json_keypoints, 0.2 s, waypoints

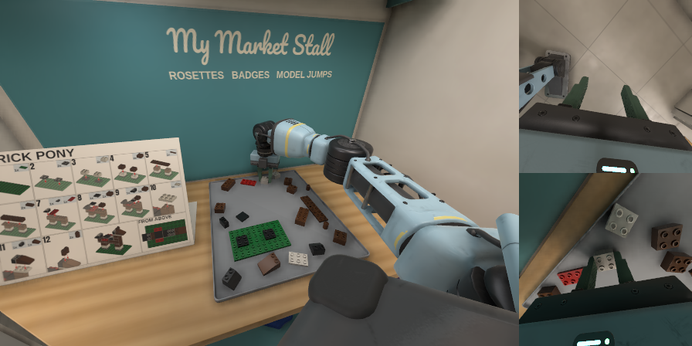R 617 -521 882, -1 -1 -100, -87 -49 1, 31. L -33 293 260, -32 0 -95, 1 100 0, 60. Base. Head -45 31. Camera 193 -64 1287, 61 -61 -52, -71 -71 0
{"right": {"points": [618.3, -519.6, 1001.6, 639.7, -508.6, 881.3, 595.0, -533.7, 881.9]}, "left": {"points": [4.7, 293.6, 374.1, -33.1, 333.4, 260.1, -33.6, 253.2, 260.5]}, "base": [0.0, 0.0, 0.000], "head": [-0.784, 0.542]}

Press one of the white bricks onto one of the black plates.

{"right": {"points": [618.2, -519.7, 1001.6, 626.2, -516.2, 881.5, 608.5, -526.1, 881.7]}, "left": {"points": [4.6, 293.6, 374.1, -33.2, 333.5, 260.1, -33.6, 253.2, 260.5]}, "base": [-0.1, 0.0, 0.000]}
